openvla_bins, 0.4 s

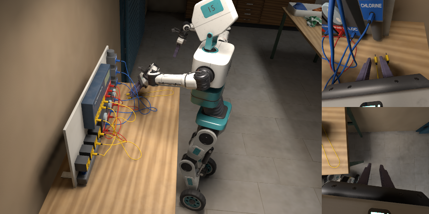R 117 -428 2416, -29 73 62, 26 -56 79, 32. L -218 -96 2186, -66 69 30, -26 -58 77, 32. Base. Camera 1274, 6 -80 -59

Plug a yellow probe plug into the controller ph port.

128 128 128 128 128 128 64 124 142 137 128 127 127 64 128 128 128
